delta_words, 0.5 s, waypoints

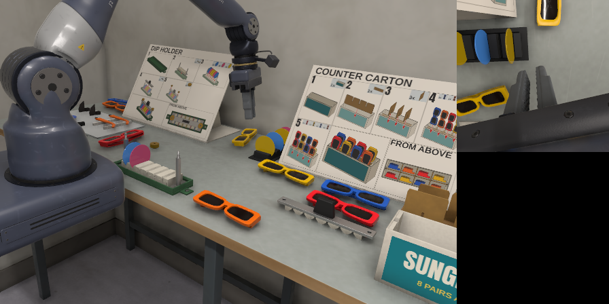R 72 244 956, 16 98 -7, -38 0 -92, 12. Base. Camera 1180, 2 35 94, 100 -5 0

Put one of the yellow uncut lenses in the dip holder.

R right 49 down 32 away 22 tipnear 1 cw 14 tipright 2
